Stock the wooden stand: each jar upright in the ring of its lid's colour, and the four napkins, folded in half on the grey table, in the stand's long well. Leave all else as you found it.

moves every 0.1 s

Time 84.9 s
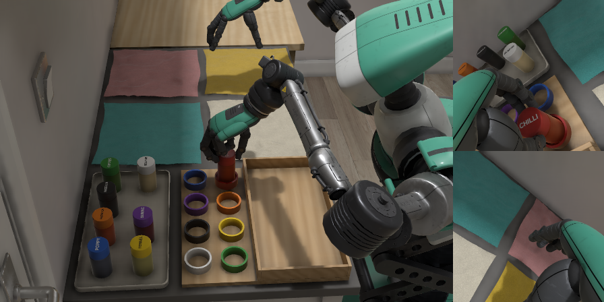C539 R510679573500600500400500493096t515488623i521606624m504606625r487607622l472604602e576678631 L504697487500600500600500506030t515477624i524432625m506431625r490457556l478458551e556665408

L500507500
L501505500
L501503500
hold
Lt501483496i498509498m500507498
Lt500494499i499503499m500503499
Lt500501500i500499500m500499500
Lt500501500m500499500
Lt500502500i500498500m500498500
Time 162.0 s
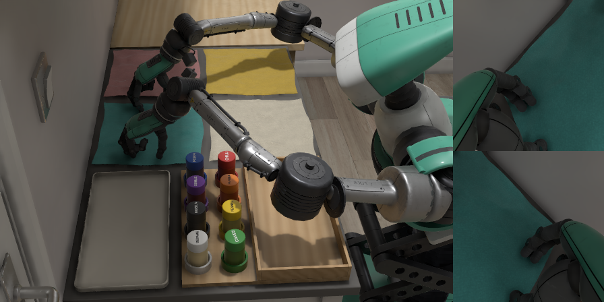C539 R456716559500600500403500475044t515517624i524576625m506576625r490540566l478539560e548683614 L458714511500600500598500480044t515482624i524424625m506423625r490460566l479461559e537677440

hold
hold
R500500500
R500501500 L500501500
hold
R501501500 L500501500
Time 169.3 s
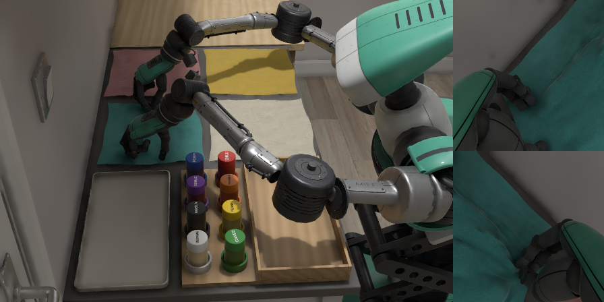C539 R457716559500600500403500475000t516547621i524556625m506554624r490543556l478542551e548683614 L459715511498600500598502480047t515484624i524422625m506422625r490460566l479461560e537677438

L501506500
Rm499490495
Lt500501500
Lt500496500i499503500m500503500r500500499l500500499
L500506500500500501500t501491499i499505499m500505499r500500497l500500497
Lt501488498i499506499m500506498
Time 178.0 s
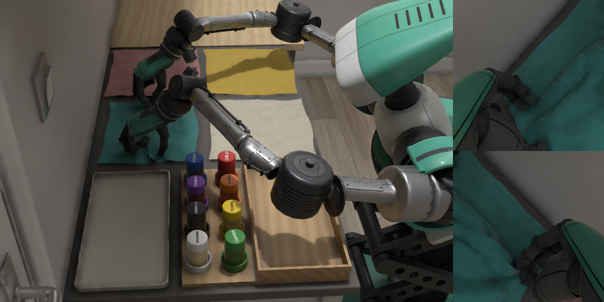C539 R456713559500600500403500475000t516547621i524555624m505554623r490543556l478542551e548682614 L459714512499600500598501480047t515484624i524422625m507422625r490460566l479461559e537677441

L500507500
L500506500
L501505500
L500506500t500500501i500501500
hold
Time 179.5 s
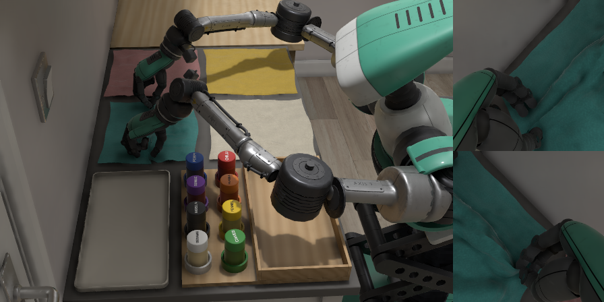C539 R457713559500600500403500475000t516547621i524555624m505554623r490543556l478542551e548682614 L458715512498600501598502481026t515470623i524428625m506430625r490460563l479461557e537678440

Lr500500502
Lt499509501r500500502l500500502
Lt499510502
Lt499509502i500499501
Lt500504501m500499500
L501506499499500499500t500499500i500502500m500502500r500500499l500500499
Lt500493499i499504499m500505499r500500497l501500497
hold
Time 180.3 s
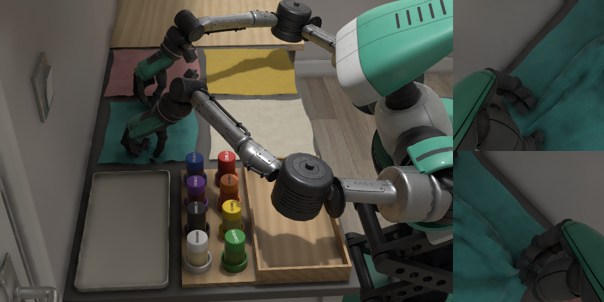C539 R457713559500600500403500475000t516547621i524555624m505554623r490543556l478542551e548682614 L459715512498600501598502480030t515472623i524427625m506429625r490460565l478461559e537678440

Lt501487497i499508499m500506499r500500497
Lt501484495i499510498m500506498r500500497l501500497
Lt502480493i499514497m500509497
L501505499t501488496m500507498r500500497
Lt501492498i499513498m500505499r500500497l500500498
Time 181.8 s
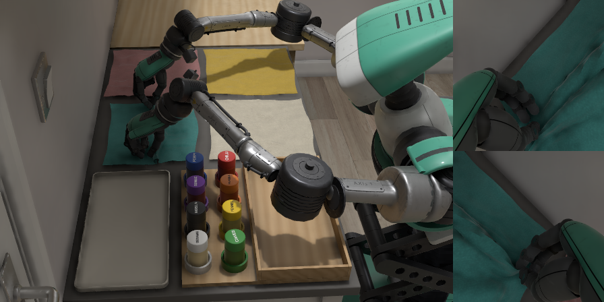C539 R457713559500600500403500475000t516547621i524555624m505554623r490543556l478542551e548682614 L459715512498600501598502481006t515460623i523438625m506441624r490458558l478459553e537678440

Lr500501504l501501503
Lt500503501l501500503
Lr500500503
L501505500l500500502
L501503500r500500502
L501500500t500505501i500499500m500498501
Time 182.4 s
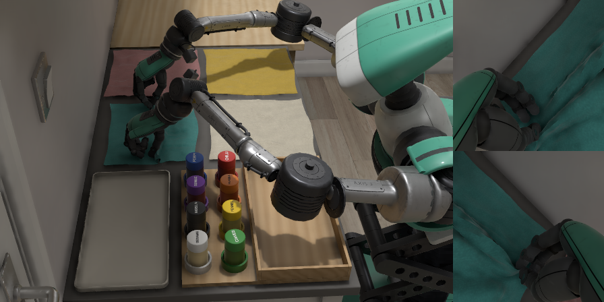C539 R457713559500600500403500475000t516547621i524555624m505554623r490543556l478542551e548682614 L459715512498600501598502481008t515462624i523438625m506440625r490459563l479460557e537678440

L501495500t500511501i501493500m500491501r500500502l500500501
L501491500t500518501i500488500m500486501l500500501
L502487500t500517500i500487500m500486500r500500502l500500501
L505488501t500512500i500492500
L507491501500500501500l501500501e503492496
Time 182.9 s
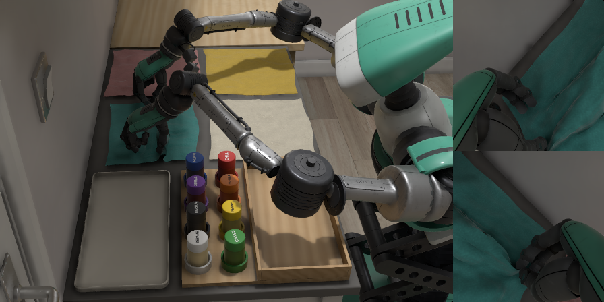C539 R457713559500600500403500475000t516547621i524555624m505554623r490543556l478542551e548682614 L460710512499600500598501480041t515481624i524425625m506425625r490459566l478460559e537676441

L507495500t500502500
L505497500
L503499500l500501501
L501499500
hold
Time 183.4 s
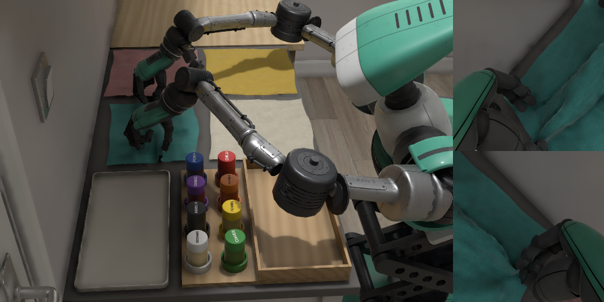C539 R456713559500600500403500475000t516547621i524555624m505554623r490543556l478542551e548682614 L462709512498600500598502481044t515483624i524424625m506424625r490459566l479461560e538674439

hold
hold
L500501500
L500503500
L500506501
L500508501
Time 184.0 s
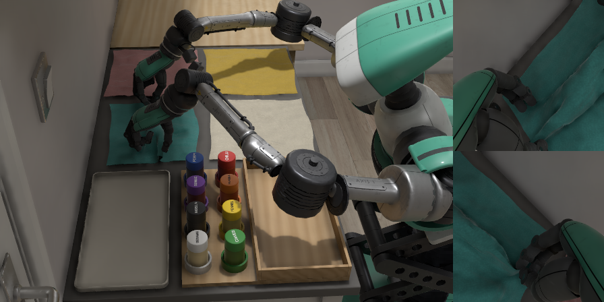C539 R456713559500600500403500475000t516547621i524555624m505554623r490543556l478542551e548682614 L462711513498600500598502480044t515483624i524424625m506424625r490459566l479461560e538674439

L500509501
L500510500
L501509500
L501507500
L500504499
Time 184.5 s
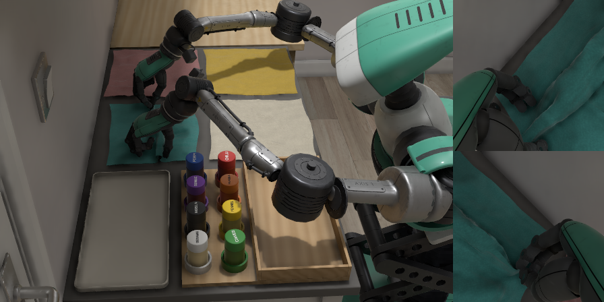C539 R457713559500600500403500475000t516547621i524555624m505554623r490543556l478542551e548682614 L462715513498600500598502480044t515483624i524424625m506424625r490459566l479461560e537677439

L500504499
hold
Lt500498500i500502500m500502500
Lt500494499i500503499m500503499r500500499l500500499
L500504500500500501500t501486498i499507499m500507498r500500497l501500497
Lt501476495i499511498m500511497
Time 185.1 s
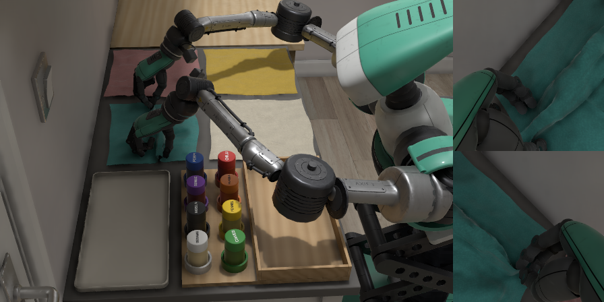C539 R457713559500600500403500475000t516547621i524555624m505554623r490543556l478542551e548682614 L462715513498600500598502480036t515480624i523429624m506429624r490459564l479461558e537677439

Lt502471493i499512498m500512497r500500497l501499497
Lt502475493i499511498m500510497r500500497l501499497
Lt501489497m500506499
Lt500502502i500504500m500502501r500500497l500500498
Lt499507504m500500502l500500498
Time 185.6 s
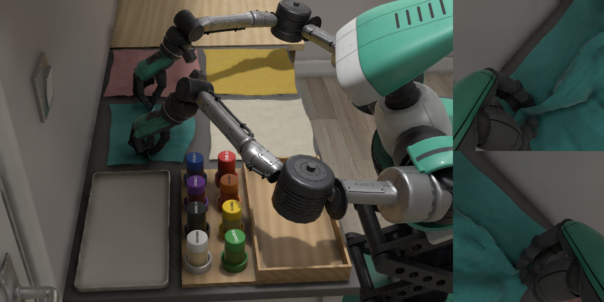C539 R456713559500600500403500475000t516547621i524555624m505554623r490543556l478542551e548682614 L461715513497600501598503480001t517455619i523438623m506440622r490459560l479460554e537677439

L501501499500500500500t499509504i500500501m500498502r499500500l501500500
Lt499511504i500498501m500496502r500500503l500500503
L501502499500500501500t499512503i501496501m500495502r500500504
Lt499511502i501496501r500501503
Lt499512502i501496501m500497501r500500502l500500502
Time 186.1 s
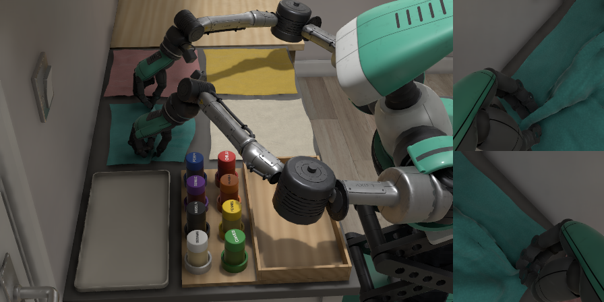C539 R457713559500600500403500475000t516547621i524555624m505554623r490543556l478542551e548682614 L461715513496600501598504481014t516465622i524435625m506436625r490460564l479460557e538677438

Lt499513503r500500502
Lt499513503i500498501m500498501r500500502l500500502
Lt499513503
L501503500t498513502i500501500r500500501
Lt498514502
Lt499507502i500503500m500502500
Lt500498500i500503499m500503499r500500499
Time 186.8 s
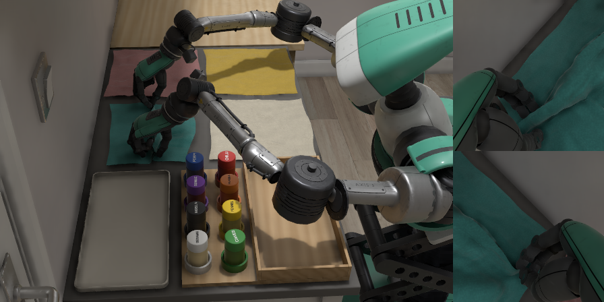C539 R457713559500600500403500475000t516547621i524555624m505554623r490543556l478542551e548682614 L461715513496600501598504481021t515470624i524434625m506434626r490460566l478460559e538677438

Lt501489497i499506498m500507497r500500497l501500498
Lt502480494i498510497m500510496
Lt502481494r500500497l501500497
Lt502483493i499508497m500507497r500500497
Lt501486494i499509497m499507497r500500497l500500498
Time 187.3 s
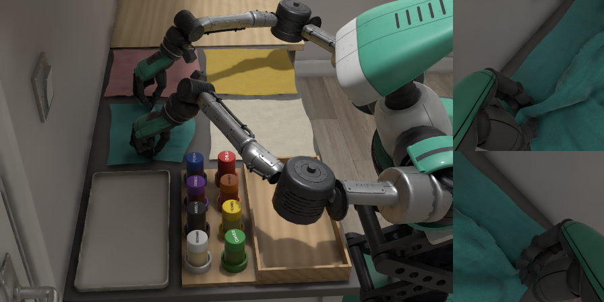C539 R456713559500600500403500475000t516547621i524555624m505554623r490543556l478542551e548682614 L461715513496600501598504480000t517456620i522442623m506443622r490460563l479460557e538677438

Lm499508497r500500497l500500498
L501501500500500501500i499510497r500500497l500500498
Lt501486494m500507498l500499498
Lt501485493i499511497m500508497r500499498l500499498
Lr500499498l500499498
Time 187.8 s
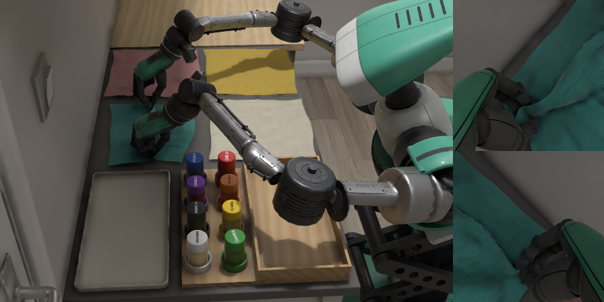C539 R457713559500600500403500475000t516547621i524555624m505554623r490543556l478542551e548682614 L461715513495600501598505481000t517455621i523442624m506445623r490460558l479460553e538677437

Lt501484492i498512496l500499498
Lm500508497r499499499
Ll500499499
Lt501483492i498512496m500508496r499499499
Lm499508496r500498499
Lt501482492m499509496
R500499500 Li497512495
R500497500 L500500501i497513495
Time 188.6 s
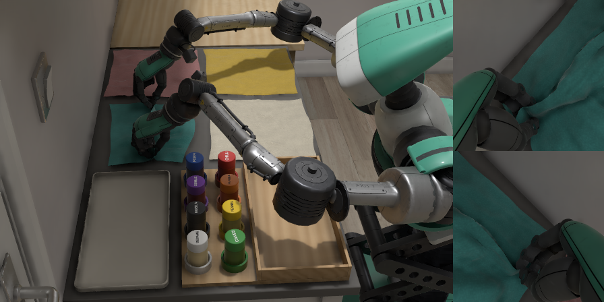C539 R457713559500600500403500475000t516547621i524555624m505554623r490543556l478542551e548682614 L461715513495600501598505481000t517455621i523443625m505446623r490457556l478458551e538677437

R499494500 L500497500t501481491
R499492500 L499494500
R500490500 L499490499m500509495
R500487500 L499487500i498514495
R499485500500500501500 L498485499
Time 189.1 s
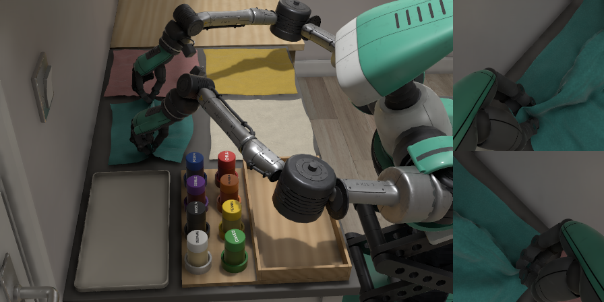C539 R456709559500600500403500475000t516547621i524555624m505554623r490543556l478542551e547681613 L461711512495600501598505481000t517455621i523442625m506446623r490457556l478458551e538676438

R498483499 L498484499
R498482499500500501500 L498484499m499510495e501491504
R499482500 L498484500500500499500e502491505
R499482500 L498484500t501480491e501493506
R499480500499500501500 L498484500e501492506
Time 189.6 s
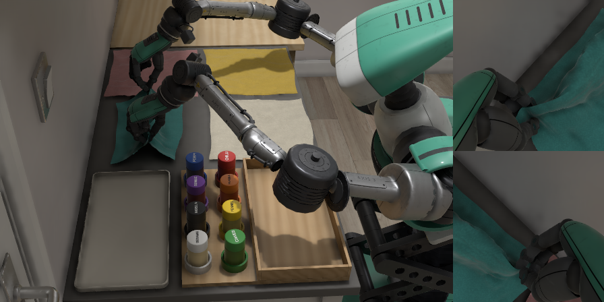C539 R455699559498600500403498475000t516547621i524555624m505554623r490543556l478542551e546677611 L460703512496600501598504480000t517455622i523443625m506447623r490457556l478458551e538672441

R499482500 L498485498e501494504
R499483500500500501500 L498485499i497515494
R499484499 L498485499m500510495
R499486500 L499486500
R499489501 L499488500
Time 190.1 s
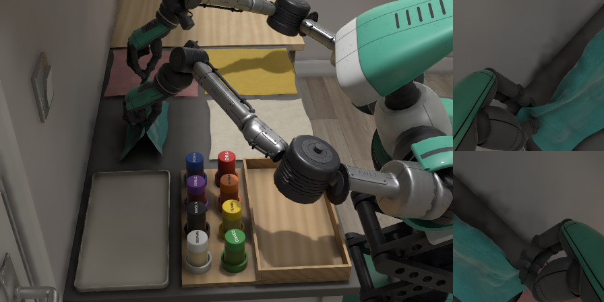C539 R454692559497600499403497475000t516547621i524555624m505554623r490543556l478542551e545675609 L459696512496600501598504480000t517455622i523442626m506447624r490457556l478458551e539669443

R499491500500500501500 L499491500t501480490
R500494499 L499495499
R500496500 L500497499
R500498500 L500498500
hold
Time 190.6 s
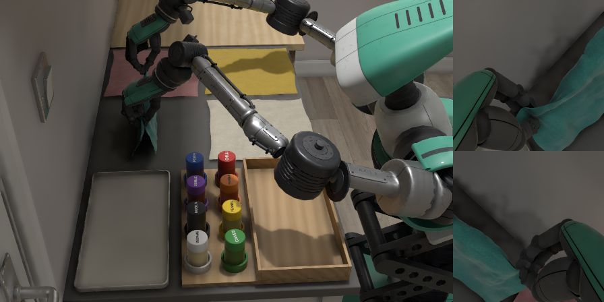C539 R454688559497600499403497475000t516547621i524555624m505554623r490543556l478542551e545673608 L458693512496600501598504480000t517455622i523442626m507447624r490457556l478458551e539668444

hold
hold
hold
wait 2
R497499500 L496500499
R493498500 L492500499
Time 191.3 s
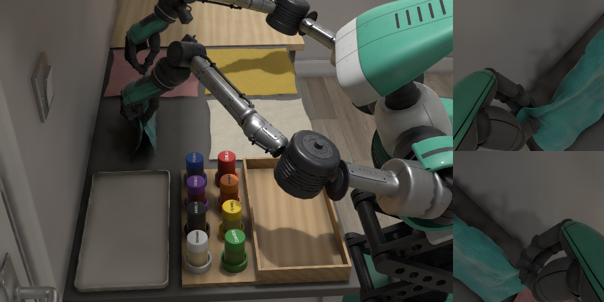C539 R453688559497600499403497475000t516547621i524555624m505554623r490543556l478542551e544673607 L457693512496600501598504480000t517455622i523442626m507447624r490457556l478458551e539668445

R491499499 L491500500
R491499499 L491499499
R492498499 L491499499
R492498500 L491499499
R493499500 L492499499
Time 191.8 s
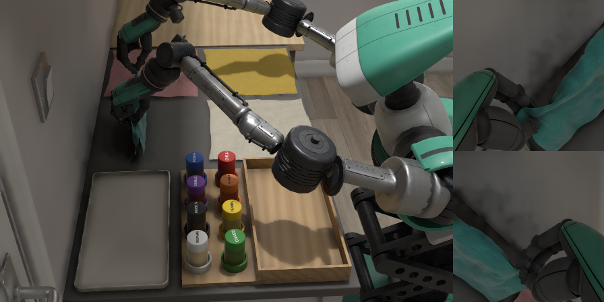C539 R448688558497600499403497475000t516547621i524555624m505554623r490543556l478542551e542673603 L452693511496600501598504480000t517455622i523442626m507447624r490457556l478458551e538669449

R494499500 L493500500
R496499499 L495500500
R498499499
R501500500 L501501500
R504502501 L503504500
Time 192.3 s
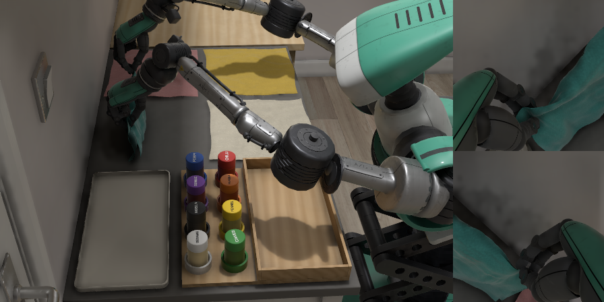C539 R447688558497600499403497475000t516547621i524555624m505554623r490543556l478542551e541672602 L450693511496600501598504480000t517455622i523442626m507447624r490457556l478458551e538669452

R507504501500500501500 L507507500
R509506501 L510510500500500501500
R511506501499500501500 L511510500
R513506500499500501500 L512509501500500501500e502500485
R515505501 L514506501501500502500e503497483
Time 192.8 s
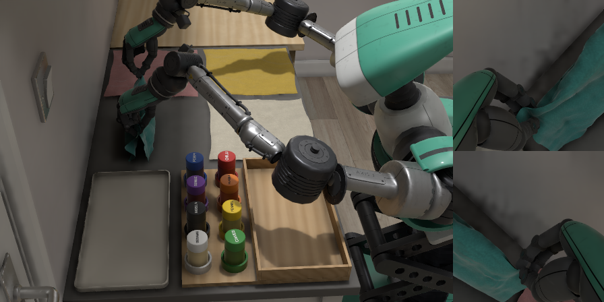C539 R452691559495600499403495475000t516547621i524555624m505554623r490543556l478542551e544675608 L456698512494600501598506480000t517455622i523442626m507447624r490457556l478458551e538671445

R517505501500500501500 L515504501501500502500
R519505501500500502500 L516504500501500503500
R519506501499500502500 L517505501500500503500
R519507501 L516504501500500503500
R518508501499499501500e514503514 L514504501501500503500
